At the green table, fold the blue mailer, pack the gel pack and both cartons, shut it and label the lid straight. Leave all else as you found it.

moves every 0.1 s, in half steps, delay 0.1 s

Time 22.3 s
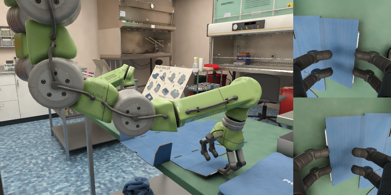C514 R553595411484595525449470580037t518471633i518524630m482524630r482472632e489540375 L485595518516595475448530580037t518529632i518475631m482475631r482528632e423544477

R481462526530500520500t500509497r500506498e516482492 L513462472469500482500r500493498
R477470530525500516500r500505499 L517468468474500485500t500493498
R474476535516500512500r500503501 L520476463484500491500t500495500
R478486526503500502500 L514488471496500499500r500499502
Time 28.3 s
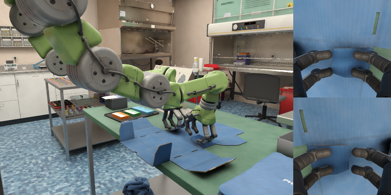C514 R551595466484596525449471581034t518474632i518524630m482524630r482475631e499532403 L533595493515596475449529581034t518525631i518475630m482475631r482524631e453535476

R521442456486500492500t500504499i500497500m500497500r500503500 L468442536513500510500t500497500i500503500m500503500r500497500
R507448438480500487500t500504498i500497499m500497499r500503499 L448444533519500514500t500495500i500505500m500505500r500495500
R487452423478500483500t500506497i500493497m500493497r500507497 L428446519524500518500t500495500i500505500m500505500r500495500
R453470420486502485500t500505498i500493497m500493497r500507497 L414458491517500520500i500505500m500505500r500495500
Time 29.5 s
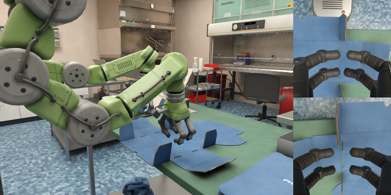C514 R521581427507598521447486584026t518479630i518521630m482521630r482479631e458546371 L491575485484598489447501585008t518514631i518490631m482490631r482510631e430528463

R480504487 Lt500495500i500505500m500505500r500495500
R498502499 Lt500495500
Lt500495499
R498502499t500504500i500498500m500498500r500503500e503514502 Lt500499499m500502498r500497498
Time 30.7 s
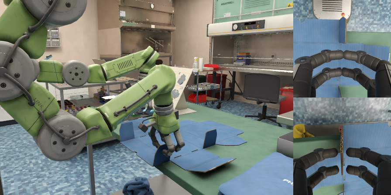C514 R515588423508597523446485583012t518486631i518514631m482514631r482487630e450550365 L490575484482598489447500585000t518508631i518496631m482494631r482506631e431527463

Rt500504500i500496500m500496500r500504500
Ri500497501m500497501r500503501 Lt500499499m500504498
Rt500503502i500497502m500497502r500498502 Lm500503498r500497498
Rt500503501i500496501m500496501r500498501
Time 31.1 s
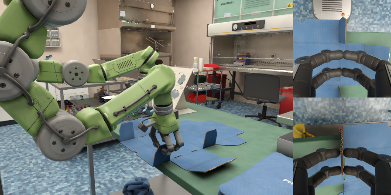C514 R514588423508597523447485583004t518490630i518509629m482509629r482491629e450550365 L490575484482598489447500585000t518508631i518496631m482494631r482506631e431527463

Rt500504500i500498500m500495500
Rt500502498i500496498m500497498r500505498 Li500502498
Rt500506495i500490493m500491493r500511494
Rt500510492i500485489m500486489r500516490 Lm500503498
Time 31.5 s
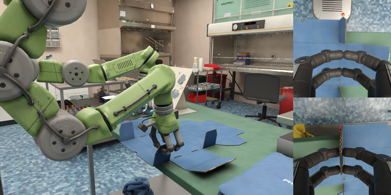C514 R514588423508597523446485583000t518492631i518507631m482507631r482490630e450550365 L490575484482598489447500585000t518508631i518496631m482494631r482506631e431527463

Ri500485489m500485489r500515490 Lr500497498
R498498499499500502500r500515491 Lt500499499
R502498501492500511500i500485490 Lm500502498
R506496505486500522500 Lr500498498
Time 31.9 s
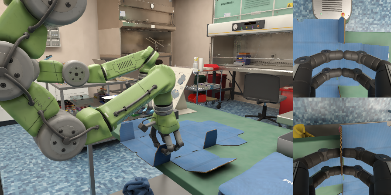C514 R514588423508597523447485583000t518492630i518506630m482506630r482492629e450549365 L490575484482598489447500585000t518508631i518495630m482494631r482506631e431527463

R512494507481500528500
R514494508479498532500
R516494512479498532500
R516496512479500532500
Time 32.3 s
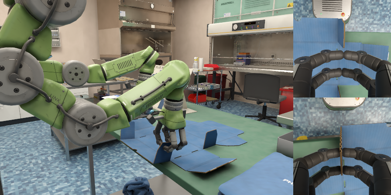C514 R516587424489599511449485585000t518492630i518506630m482506629r482492629e462544374 L490575484482598489447500585000t518509630i518495630m482493630r482506630e431527463

R516498512479500532500
R514500511479500532500
R514502511478500533500
R513506510479500532500
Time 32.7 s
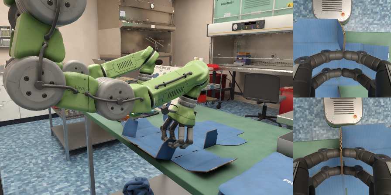C514 R519586426470595499452486586000t518492630i518506630m482507629r482492629e477532384 L490575484482598489447500585000t518509630i518495630m482494630r482506630e431527463

R511508508482502527500
R508512506487502518500i500485489m500485491r500514493e551464535
R508516506493504502500e522492517
R507524508500506487500e493522500
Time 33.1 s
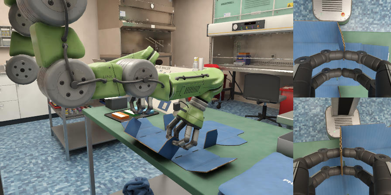C514 R523587428450585486455488589000t518492630i518506630m482507629r482492629e491522393 L490575484482598489447500585000t518509630i518495630m482494630r482506630e431526463

R508532506502508477500e474542488 Le503498502
R507536508505508474500i500486491m500485489r500515490
R505538506505506474500
R504538505502504477500
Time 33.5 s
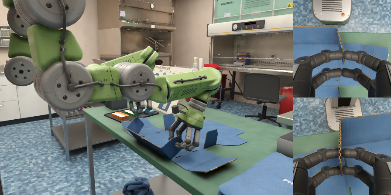C514 R525589430459590489458492590000t519492629i518506628m482506630r482492630e488527392 L490575484482598489447500585000t518509630i518495630m482494630r482506630e431526463

R505538504494504495500
R505536504485502514500
R505532504480500523500
R503530502482500521500 Lm500502499
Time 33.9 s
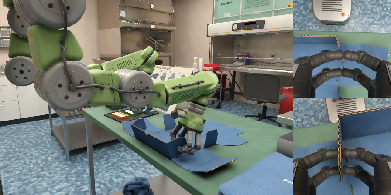C514 R528595432464592486460498591000t518492628i518507627m482506630r482492630e490529395 L490575484482598489447500585000t518509630i518495630m482494630r482506630e431526463

hold
R495514496499502502500
R494510495501500498500 Lt500498499
hold
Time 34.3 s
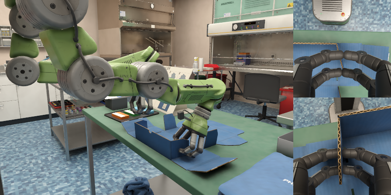C514 R529597433454586479460500592000t519492628i518507627m482506630r482492630e497525400 L491575485482598489447500585000t518509630i518495630m482493630r482506630e431526463

hold
R494510495t500511494i500483491m500483487r500518487 L501520498
Rt500512493i500482490m500481486r500519486 L502538497500498500500
Ri500481489 L502540497e500520500
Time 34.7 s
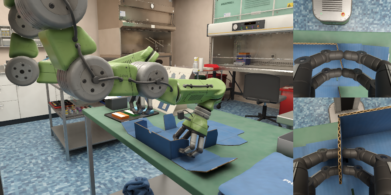C514 R529597433454586479459500591000t519492628i518507627m482506630r482492630e498525401 L490577484482598489447500585000t518508630i518495630m482493630r482506630e431528463

Rt500513493r500520485 L502532497e498506499
R494508495 L504520491501500498500t500499499r500498499e500502497
R492504497t500510495i500485492m500485489r500516489 L506514485r500499500
Rt500503499i500494498m500494497r500506497 L502512487
